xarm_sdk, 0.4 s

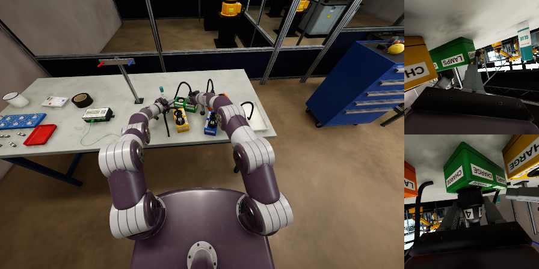R 744 52 96, 71 46 -53, -54 84 1, 54. L 738 184 76, 81 -51 -30, 59 68 44, 0. Camera 11 -2 695, 58 -1 -81, -2 -100 0
right.set_servo_cartesian([744.1, 52.4, 96.3, 179.1, 58.2, -148.0])
right.set_gripper_position(486)
left.set_servo_cartesian([737.7, 184.3, 76.1, 123.8, 57.6, 87.4])
left.set_gripper_position(0)

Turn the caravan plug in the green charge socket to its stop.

right.set_servo_cartesian([745.3, 53.3, 98.4, 179.1, 58.2, -151.6])
right.set_gripper_position(397)
left.set_servo_cartesian([736.2, 183.5, 59.9, 127.6, 57.0, 90.7])
